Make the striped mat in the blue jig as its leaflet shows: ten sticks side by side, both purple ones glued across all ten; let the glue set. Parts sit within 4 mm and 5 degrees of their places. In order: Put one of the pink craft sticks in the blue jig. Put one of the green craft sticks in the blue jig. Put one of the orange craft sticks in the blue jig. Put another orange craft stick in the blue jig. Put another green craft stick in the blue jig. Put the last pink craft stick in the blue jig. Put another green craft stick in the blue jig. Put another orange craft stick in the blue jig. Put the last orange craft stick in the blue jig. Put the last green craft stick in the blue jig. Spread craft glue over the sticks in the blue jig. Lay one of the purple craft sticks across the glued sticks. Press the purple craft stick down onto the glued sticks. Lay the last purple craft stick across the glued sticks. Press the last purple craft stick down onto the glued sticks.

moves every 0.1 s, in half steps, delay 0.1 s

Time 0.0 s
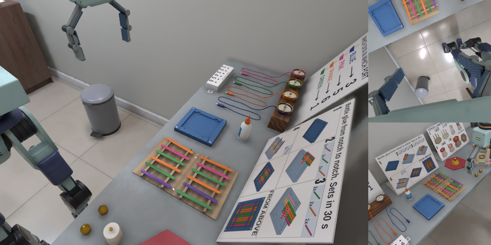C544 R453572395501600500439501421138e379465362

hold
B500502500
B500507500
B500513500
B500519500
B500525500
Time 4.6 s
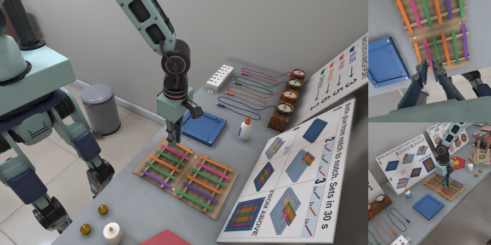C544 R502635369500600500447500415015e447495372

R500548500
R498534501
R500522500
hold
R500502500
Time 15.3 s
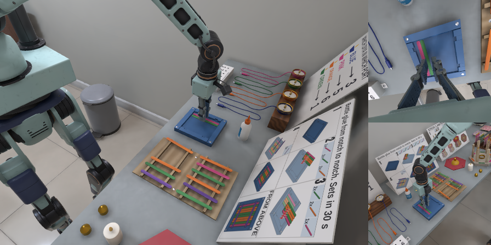C544 R527640406505600507448509415014e460513389

R448494427495506503500
R445498426493506504500
R446502428494506506500
R445504426494506506500
R452508433495506503500
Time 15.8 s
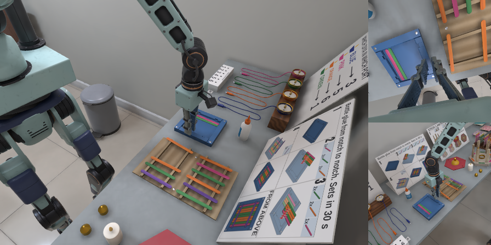C544 R513639387502600503443503418014e455504381

R460512448495504503500
R473512463
hold
R498500497498502501500
R501500502
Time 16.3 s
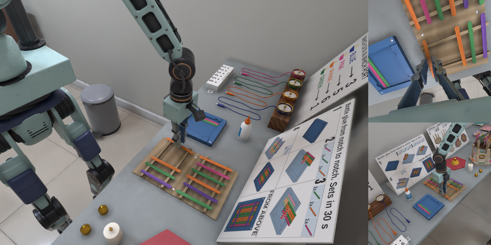C544 R506641376501600500441500419014e452501377

hold
R500504500
R498510501
R498516501
R498518501
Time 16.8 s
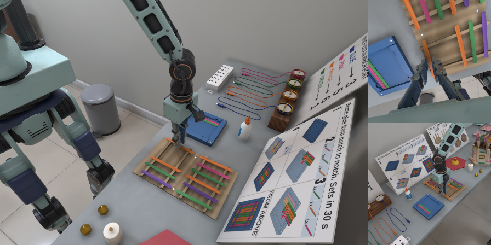C544 R505643377500600500441500420014e453502378

R500514500
hold
R500500500
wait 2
R500500500500500500495
hold
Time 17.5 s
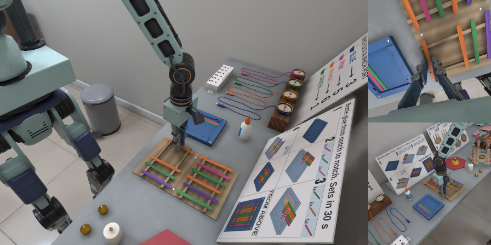C544 R505645377500600500441500420014e454504378

hold
hold
R500494500500500500497
R500482500
R509474513502498499500
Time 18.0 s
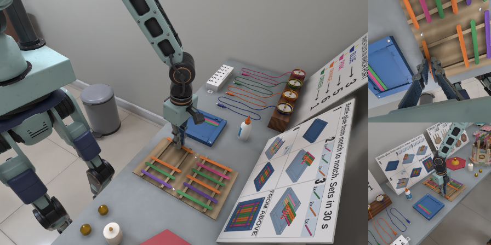C544 R505644377500600500441500420009e454503378

R524476532503496498500e496494501
R543484556505494497500
R555492571506494498500
R564498584507492496500
R564504584508492494500
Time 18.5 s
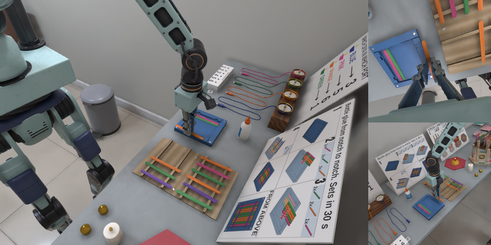C544 R515639390502600504444504417009e454504380

R557510580508492494500
R547518562505494497500
R532522544505496497500
R515520519
R503512501501500497500
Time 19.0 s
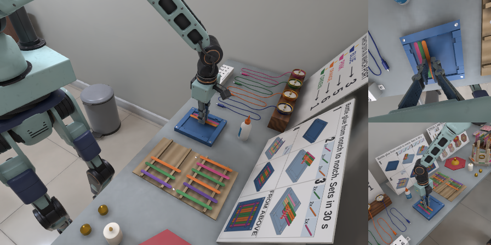C544 R527643407504599509449510414009e460514387

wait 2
R500500500
hold
R498498501
R498496501
hold
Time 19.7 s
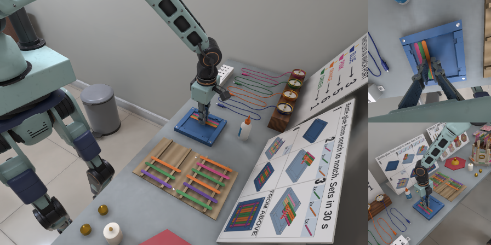C544 R527644407505599509449511415009e461515387

R500502500
R500504500
hold
hold
R500500500500500500505
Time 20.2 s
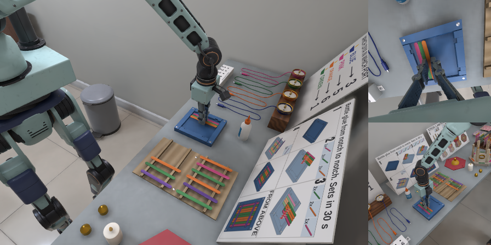C544 R527644407505599509449511415009e461515387

hold
hold
hold
R501500502
R505500511
R511502519
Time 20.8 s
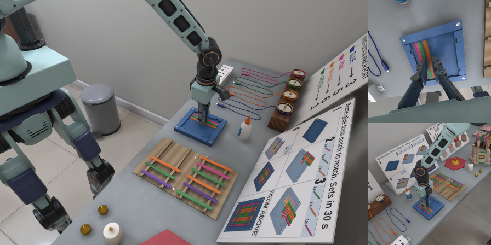C544 R528644407505599509449511415014e461515387

R510502515
R504500507
R501490502
R501480497
R504476473498500501500
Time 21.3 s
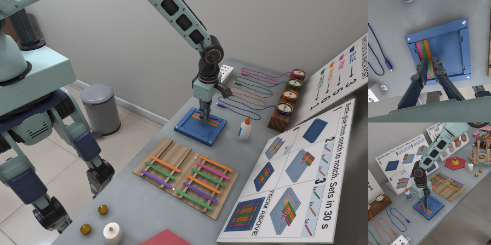C544 R529643410505599509449510415014e461516389

R507482442497498502500
R511488413497498502500
R512492393495498503500
R513496387495500503500
R513500387493500504500
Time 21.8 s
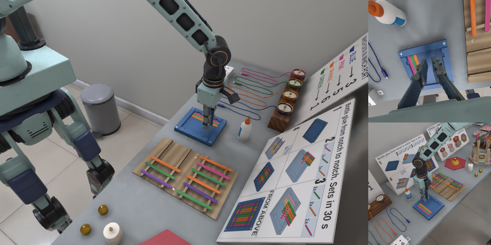C544 R531639392504600506450507414014e460514381

R512504386493498504500
R511508388494498502500
R508512405494498502500
R508512430
R506510462497500502500
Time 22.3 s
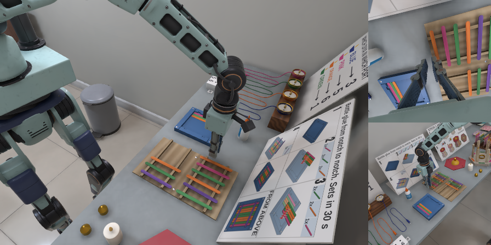C544 R535640363501600501451501413014e461521369

R503504486
hold
hold
hold
R500506500
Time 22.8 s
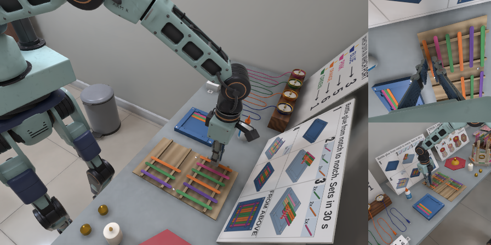C544 R535641358500600500451500413014e462524367

R500512500
R500516500
R500516500
hold
hold
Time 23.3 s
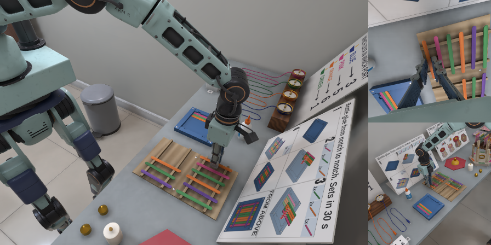C544 R535644358500600500451499413014e463526367

R500500500
hold
R500500500500500500494
hold
hold
hold
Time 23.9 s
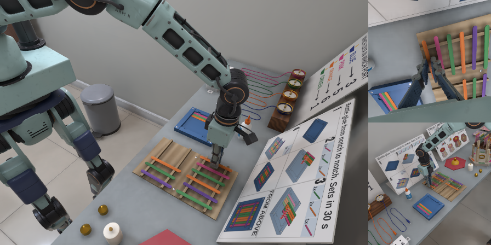C544 R535645358500600499451499413010e463526367

R500498500
R500488500
R499478506
R496476527502500499500
R491480554503502498500
R487488581505502497500
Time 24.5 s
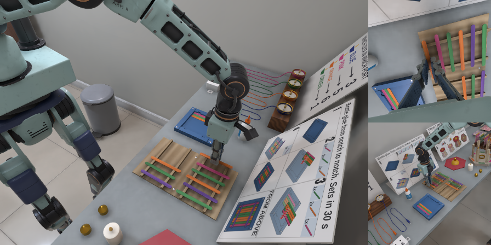C544 R535641360500600500451500413010e462523368

R484492598506502498500
R482498606506502498500
R482500606505502497500
R484504605507500496500
R483508601508500497500
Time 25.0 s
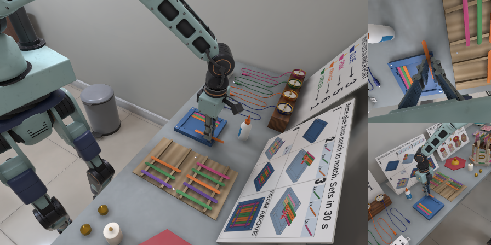C544 R530639389504600505449506414010e460513381

R486514587506502498500
R490518567
R493520536
R498516511502500499500
R502508499
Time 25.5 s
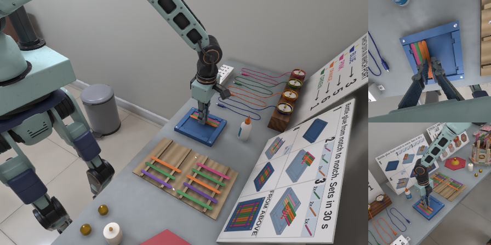C544 R527643406505600508449510415010e460514388

hold
R500502500
hold
R499500498
hold
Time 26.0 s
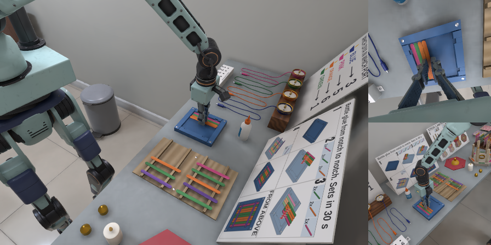C544 R527644406506599509449510415010e461515387

hold
R499498498
hold
R500500500
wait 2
R500500500500500500504
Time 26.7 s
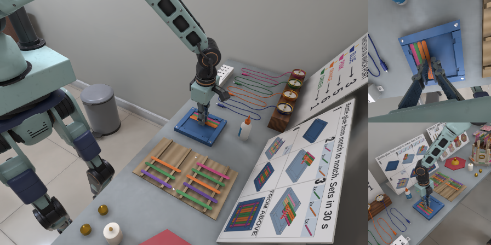C544 R527644406505599509449510415010e461514387

hold
hold
hold
R501500502
R504500507
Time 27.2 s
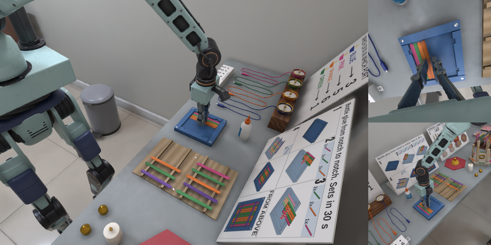C544 R527644406505599509449510415014e461514387

R504500509
R503500508
R501494502
R500484500
R500478486
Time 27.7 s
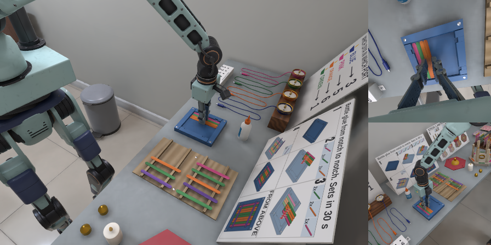C544 R528643407505599509449510415014e461515388

R501480458498500501500
R501486427497500502500
R500490403495500503500
R498494393495500503500
R498496390495500503500
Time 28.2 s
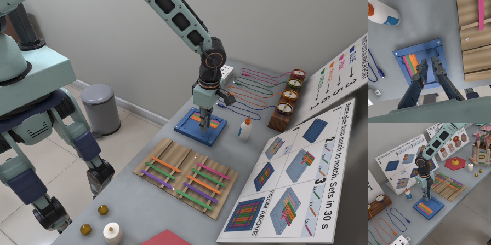C544 R528639390504600506449507414014e459512382

R498498390e495508443
R501500391497500502500e494512441
R498504390495500503500
R499506392495500503500
R499508402495500503500
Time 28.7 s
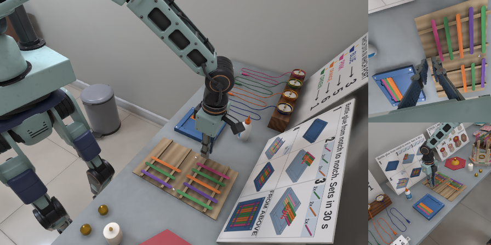C544 R528639360501600503449503414014e458514367

R498512419
R499510445496500501500
R500506476
hold
hold
